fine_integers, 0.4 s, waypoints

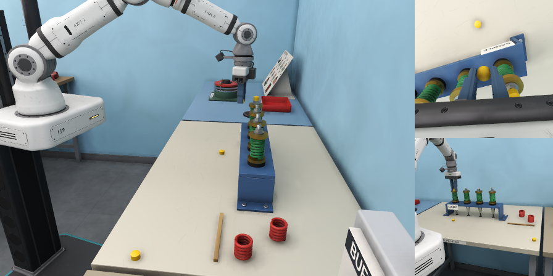R 669 314 223, 0 0 -100, -2 100 0, 20. Base. Camera 928 -724 507, -32 87 -38, 94 35 1
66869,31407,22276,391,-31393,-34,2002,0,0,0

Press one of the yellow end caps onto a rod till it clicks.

72915,26935,25242,5720,-30800,26,24,9,1,0
